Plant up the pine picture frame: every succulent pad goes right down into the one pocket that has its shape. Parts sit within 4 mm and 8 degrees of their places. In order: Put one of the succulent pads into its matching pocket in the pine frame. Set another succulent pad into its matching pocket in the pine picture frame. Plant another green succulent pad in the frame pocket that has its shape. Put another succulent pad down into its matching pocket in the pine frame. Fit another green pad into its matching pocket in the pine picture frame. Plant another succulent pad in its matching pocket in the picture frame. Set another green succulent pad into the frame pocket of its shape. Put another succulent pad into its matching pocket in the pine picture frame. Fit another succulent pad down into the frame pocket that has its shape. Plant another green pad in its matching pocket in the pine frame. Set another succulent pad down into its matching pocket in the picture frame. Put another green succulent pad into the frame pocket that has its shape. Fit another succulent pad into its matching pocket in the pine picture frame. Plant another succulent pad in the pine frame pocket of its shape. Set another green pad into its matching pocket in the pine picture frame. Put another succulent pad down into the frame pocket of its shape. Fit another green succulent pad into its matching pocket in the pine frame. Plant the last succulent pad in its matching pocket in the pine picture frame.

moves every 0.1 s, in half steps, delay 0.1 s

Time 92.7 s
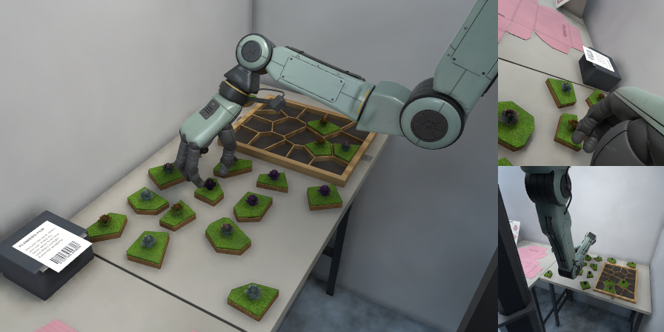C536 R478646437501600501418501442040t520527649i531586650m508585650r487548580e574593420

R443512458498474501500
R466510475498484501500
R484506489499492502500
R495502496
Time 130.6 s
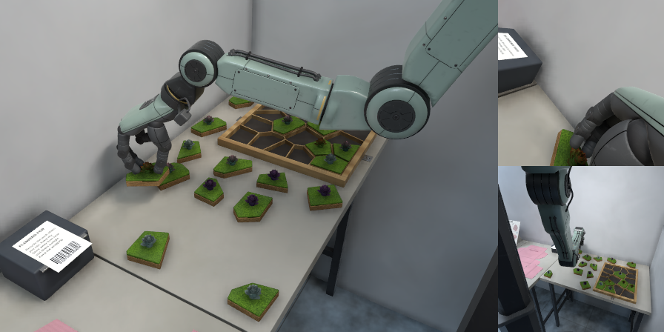C536 R454642448500600500402500522025t520534649i531578650m508578650r487551570e568591420

R578500602500524500500
R578502602501524498500
R578502602501524498500
R578502604502524499500
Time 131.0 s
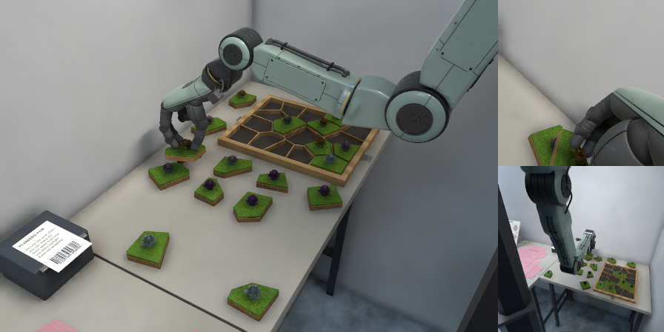C536 R472642471499600499408500539025t520534649i531578650m508578650r487551569e577594422

R580502605502524499500
R578500602501522498500
R578500602501522498500
R578500602502524499500
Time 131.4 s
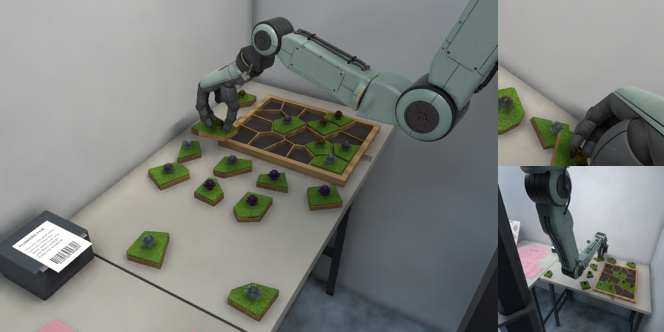C536 R489642493499600499416500555025t520534649i531578650m508578650r487551569e582594425

R578502602502524499500
R578502602501524498500
R575500599501524498500
R567498591502520499500
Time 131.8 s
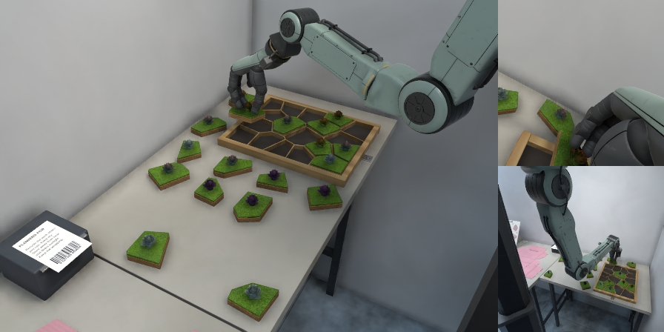C536 R509642518499600499429500571025t520534649i531578650m508578650r487551569e584593431

R557502575502516499500
R541508554502512499500
R524516532501508498500
R511524514
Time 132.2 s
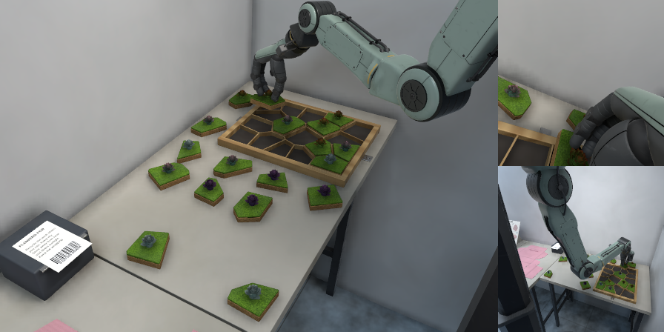C536 R518644530500600500436500577025t520534649i531578650m508578650r487551569e584592436

R503530505
R500528500
R500518500
hold
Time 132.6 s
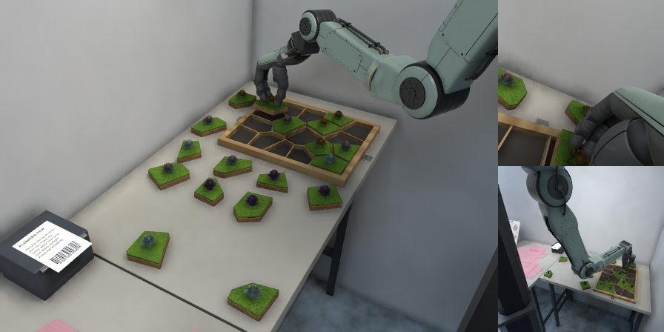C536 R519650531500600499436501577025t520534649i531578650m508578650r487551569e584592437

hold
hold
R498502499
R498504499500496500500
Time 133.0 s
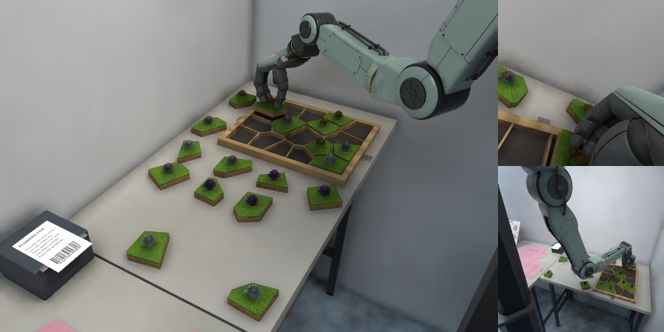C536 R518650531500600500436500577025t520534649i531578650m508578650r487551569e584592436

R498506499500494500500
R500508500
R500510500
R500510500
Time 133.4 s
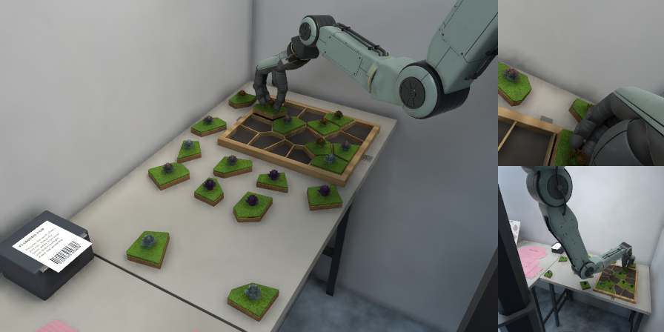C536 R518652531500600500434500576025t520534649i531578650m508578650r487551569e584592437

R500510500
R500512500
R500510500
R500510500
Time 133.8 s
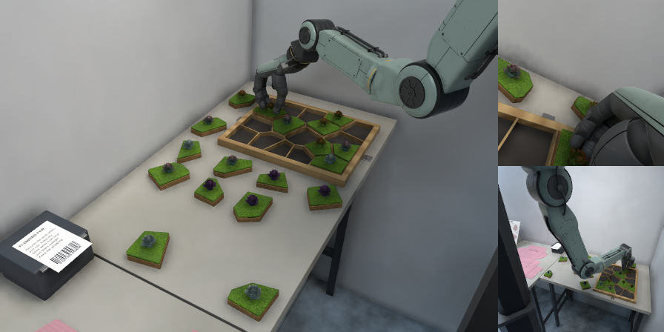C536 R518655531500600500434500576025t520534649i531578650m508578650r487551569e584592437

R500510500
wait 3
R500502500t500504499i500499500m500498500
Rt499500500i500499500m500499500
Rt500499500i500501500m500501500
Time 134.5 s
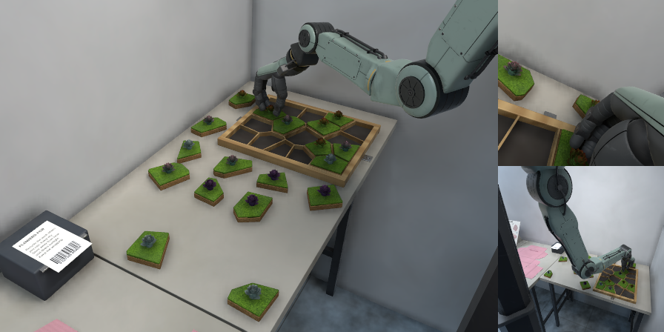C536 R518656531500600500435500576027t520533649i531579650m508579650r487551569e584592437

Rt500499500
Rt500499500i500502500m500501500
Rt500498500m500501500
Rt500494500i500505500m500506500r500500501
Rt500492500i500506500m500506500r500499505
Rt500492500i500504500r500499506
Rt500497500r500499506
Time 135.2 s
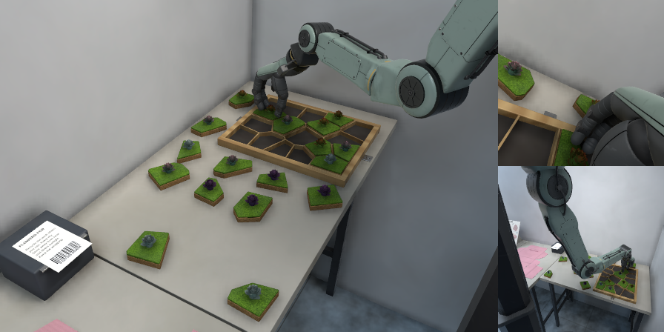C536 R518656531500600500434500576041t519524649i531585650m508585650r487549575e584592437

R500500500t500501500i500501500m500502500r500499505
Rt500502500i500502500
R500494500
R500484500r500500501
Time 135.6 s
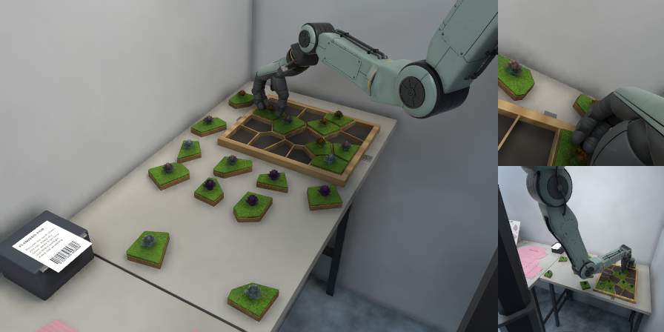C536 R518655531500600500434500576041t520526649i531586650m508586650r487549579e584592437

R500472500i499500500
R500460500i500499500
R496458493500496500500m500499500
R492468479500492500500
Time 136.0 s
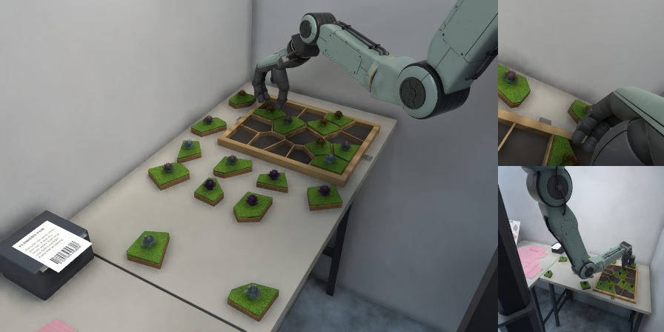C536 R518648530500600500434500575041t520526649i531586650m508586650r487549579e584592436

R483480458500484500500
R472492433500474500500
R462500410500464500500
R456500395500458500500
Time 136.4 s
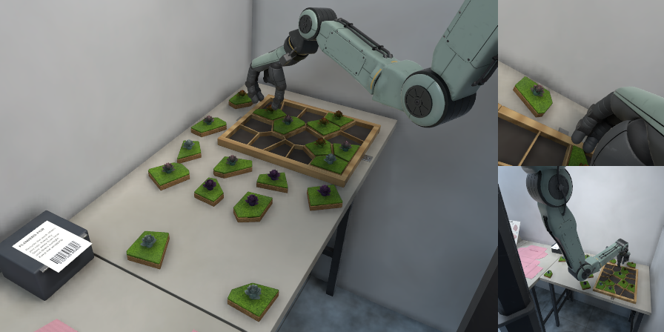C536 R511645513500600501418500558040t519526649i531586650m508585650r487549579e586594430

R450500385498454499500
R449502383498452499500
R450502385498454501500
R454506388498456501500
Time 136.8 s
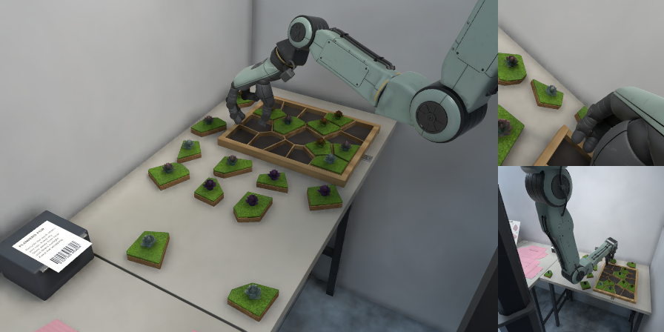C536 R501645491501600501405500530040t519526649i531586650m508585650r487549579e588596422

R460510403498460501500
R468514424498468501500
R478514448498480501500
R489512474498490499500
